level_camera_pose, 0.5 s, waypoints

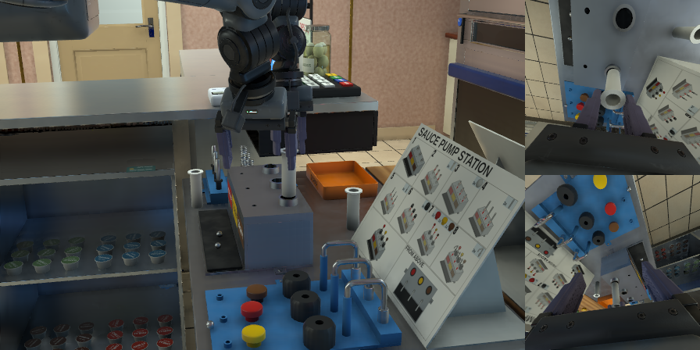R -10 281 956, 5 93 36, -99 0 14, 94. L 47 329 1192, 3 99 -17, 99 0 15, 39. Base. Camera 561, -1 31 95, 100 2 0
R497570489505593536401500514094 L512582548503599483599500515039 B500500500

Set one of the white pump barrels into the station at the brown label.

L511596548504599483599499516033
